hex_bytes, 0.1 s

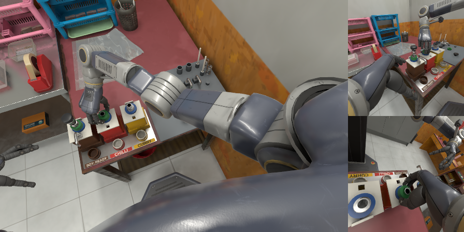R -282 615 302, 1 100 0, -34 0 -94, 38, tips 15 20 124, 24 73 125, 6 74 125, -10 40 66, -22 39 59. L -462 572 95, 55 79 26, 8 26 -96, 96, tips 15 12 123, 21 -106 124, 4 -106 125, -13 -107 122, -28 -104 102. Base. Head -22 64. Camera 763, 0 90 44, 100 0 0

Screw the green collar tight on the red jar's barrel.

800800800800800800CC280D8817C97FC7BC7EC8007BD7E68008007F38058007ED800800800800800800000800800800800800800800800800800800800800800800800800800800800
